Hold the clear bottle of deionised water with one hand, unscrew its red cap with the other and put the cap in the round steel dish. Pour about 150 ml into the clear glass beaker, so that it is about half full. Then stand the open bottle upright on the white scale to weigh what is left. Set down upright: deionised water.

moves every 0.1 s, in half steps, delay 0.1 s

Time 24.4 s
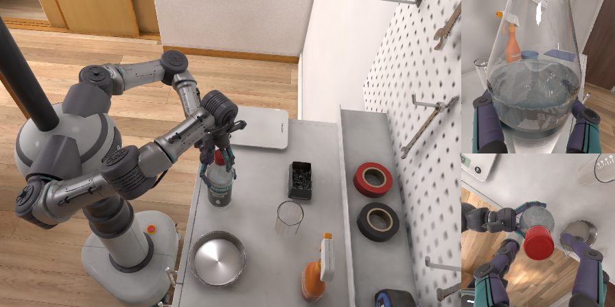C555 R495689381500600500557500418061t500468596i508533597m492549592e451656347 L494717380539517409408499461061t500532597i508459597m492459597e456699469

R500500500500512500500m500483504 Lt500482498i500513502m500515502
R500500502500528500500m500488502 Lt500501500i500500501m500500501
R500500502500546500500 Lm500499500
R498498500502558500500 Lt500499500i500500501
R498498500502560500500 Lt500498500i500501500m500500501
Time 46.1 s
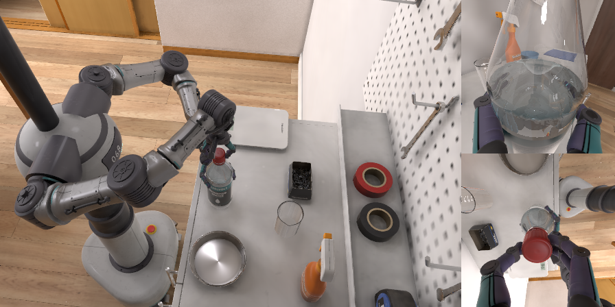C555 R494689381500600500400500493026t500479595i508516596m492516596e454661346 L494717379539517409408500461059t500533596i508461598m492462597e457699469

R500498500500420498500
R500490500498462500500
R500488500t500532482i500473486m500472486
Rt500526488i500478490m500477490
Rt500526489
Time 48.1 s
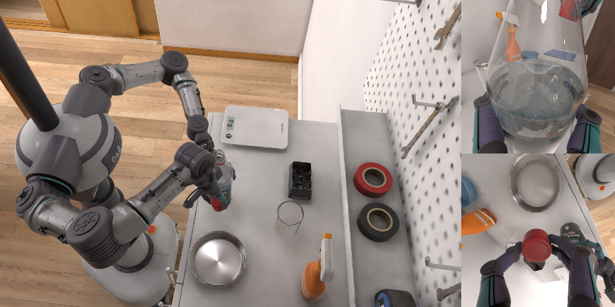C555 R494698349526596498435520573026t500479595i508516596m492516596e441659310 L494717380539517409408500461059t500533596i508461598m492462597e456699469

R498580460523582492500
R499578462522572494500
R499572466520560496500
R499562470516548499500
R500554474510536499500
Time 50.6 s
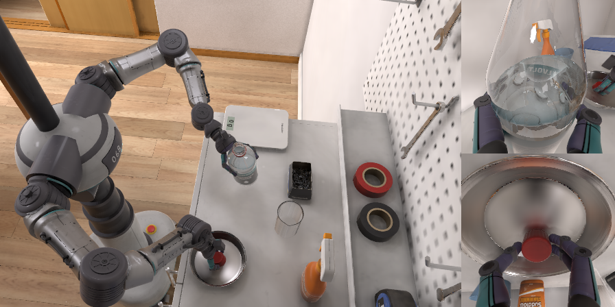C555 R494740334531595497510500600031t500476596i508518596m492518597e442677303 L511704384567529432426528439059t500533596i508461598m492462597e461674462

R498484500t500495500i500507500m500506500 L531494507525474484500
R496470498t500491501i500511500m500511500 L531494507525474484500
R494456499t500489500i500513500m500513500e485488487 L531494507523474486500
R492442497500496500500t500489500i500513500m500513500e483482487 L531494507523474486500
R487432493494478501500t500489500i500512500m500512500 L531496507523474484500e508498459
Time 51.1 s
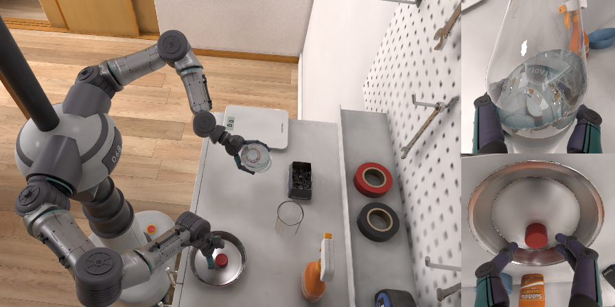C555 R493733334531595497510500600052t500466596i508529597m492529597e439673301 L522703387586530460450553432060t500533596i508462598m492462597e464666449

R485424491486460501500t500493500i500509500m500509500 L531496507523474484500
R483428487484452501500t500497500 L531496507525474486500t500463490m500541492
R483436487484450501500 L533496505525474486500
R485444487486454501500 L535500505523476486500
R485448487486458501500 L537500507521476486500
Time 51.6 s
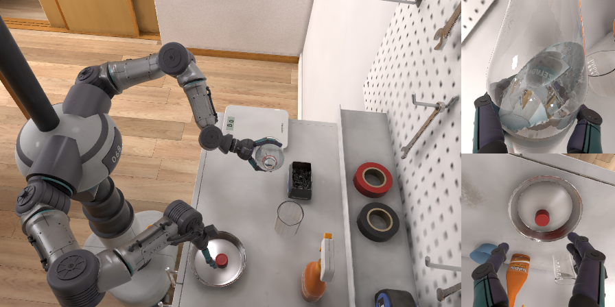C555 R489714331531595497471512595070t500459596i508540597m492540597e432666298 L531703389597523488475573436060t500533596i508462598m492463597e466668436

R485456487488466501500 L535500507519478488500
R485462487492474501500 L533502505519480488500
R487468491494482501500 L530504503517484490500
R491476493496488500500 L526506502513486493500
R496486496 L522512498511488493500
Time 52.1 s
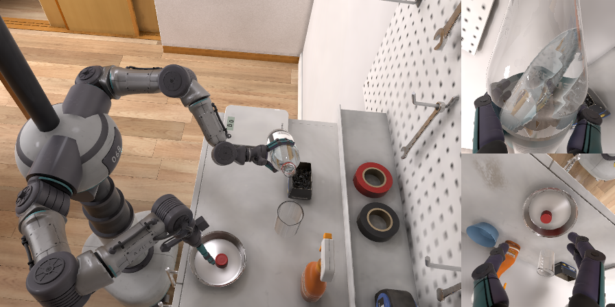C555 R486704328531595497448519583070t500459596i508540597m492540597e427663296 L541704391599513509494584446060t500533596i508462598m492463597e467675424

R498496498 L516514495509492493500
L506508495506496497500
L500500498504498500500
hold
hold
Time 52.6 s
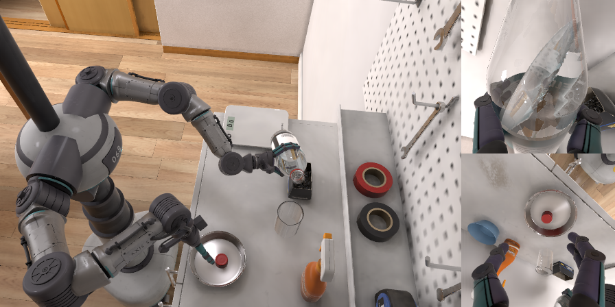C555 R485703327531595497447519582070t500459596i508540597m492540597e427663296 L544707390598508515500586450060t500533596i508462598m492463597e466680420

hold
hold
R498498500 L496494502
hold
hold
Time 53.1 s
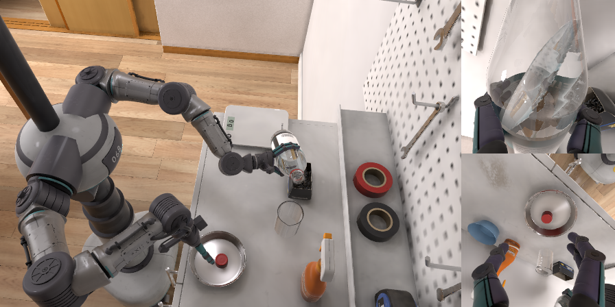C555 R485703327531595497447519582070t500459596i508540597m492540597e427663296 L544707390598508515500586450060t500533596i508462598m492463597e466680420

hold
L498508500508500501500
L498518502516500501500
L498524504520500500500
L498526502522500500500
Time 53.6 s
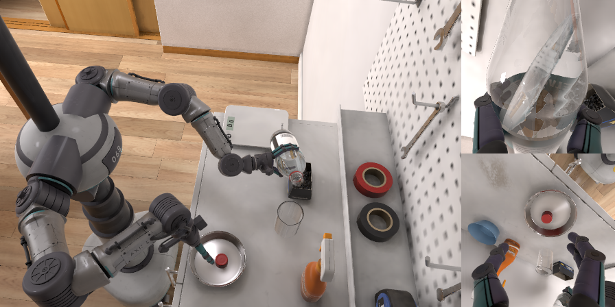C555 R485703327531595497447519582070t500459596i508540597m492540597e427663296 L544710391598508516500590456060t500533596i508462598m492463597e466682419

L498526500524500502500
L498522498526500502500
L498518498524500500500t500461485i500533496m500537492
L498516500520500500500
L498512502518500500500
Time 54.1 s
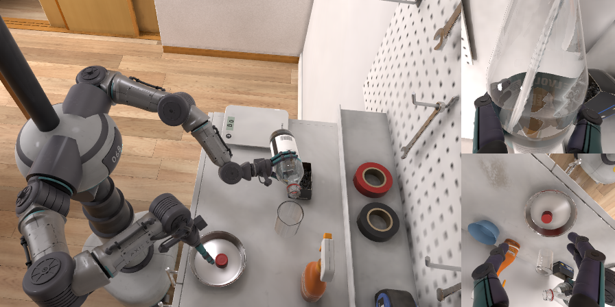C555 R485703327531595497447519582070t500459596i508540597m492540597e427663296 L543717391598504517500597475059t500534596i508464598m492463597e465688416

L498510502516500501500t500460485i500532495m500537491
L500506502514500501500
L500504500510500501500
L498500500506500499500t500459485m500537491
hold
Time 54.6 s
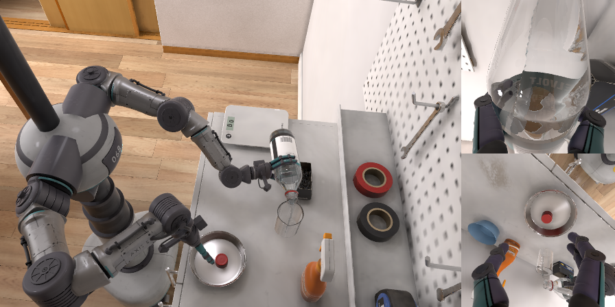C555 R485703327531595497447519582070t500459596i508540597m492540597e427663296 L544720391598503518500599486058t500534595i508465597m492464597e465691415

hold
hold
hold
hold
hold
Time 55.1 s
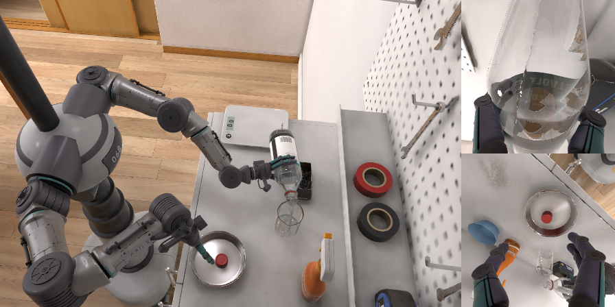C555 R485703327531595497447519582070t500459596i508540597m492540597e427663296 L543720391598502517500599487058t500534595i508465597m492464597e465691415

hold
hold
hold
hold
hold
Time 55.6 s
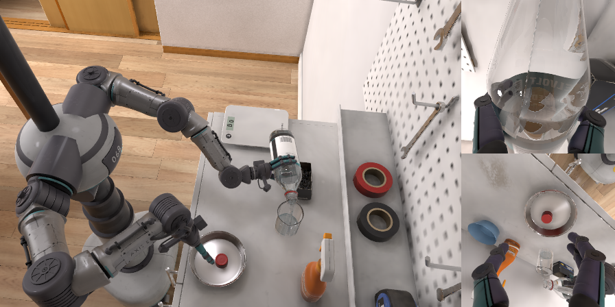C555 R485703327531595497447519582070t500459596i508540597m492540597e427663296 L543719391598502517500599487058t500534595i508465597m492464597e465691415

hold
hold
hold
hold
hold
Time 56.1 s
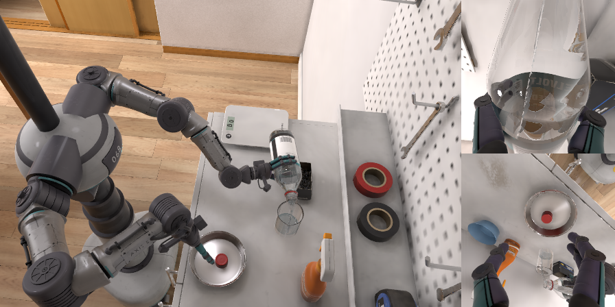C555 R485703327531595497447519582070t500459596i508540597m492540597e427663296 L543719391598502517500599487058t500534595i508465597m492464597e465691415

hold
L500498500506500499500
L500498502508500501500
L500498500506500501500
hold
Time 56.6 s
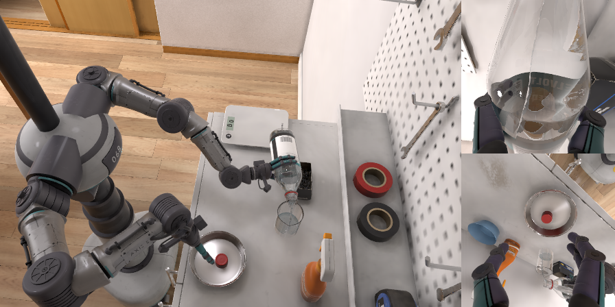C555 R485703327531595497447519582070t500459596i508540597m492540597e427663296 L544720391598502518500599490058t500534595i508465597m492464597e464691415

L498496500
hold
hold
hold
hold
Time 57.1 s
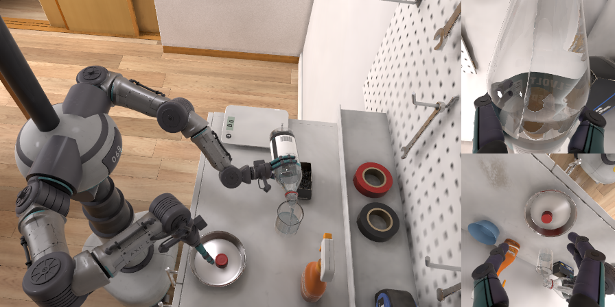C555 R485703327531595497447519582070t500459596i508540597m492540597e427663296 L544719391598502518500600490058t500534595i508465597m492464597e465691415

hold
hold
hold
hold
hold
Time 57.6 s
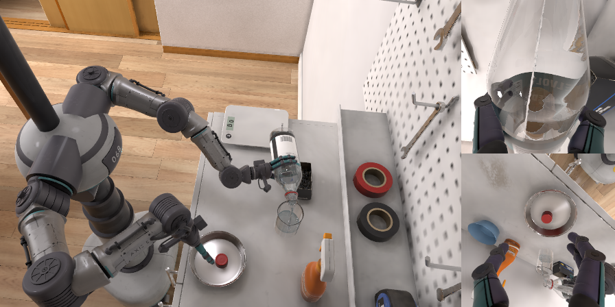C555 R485703327531595497447519582070t500459596i508540597m492540597e427663296 L544719391598502518500600490058t500534595i508465597m492464597e465691415

hold
hold
hold
hold
hold
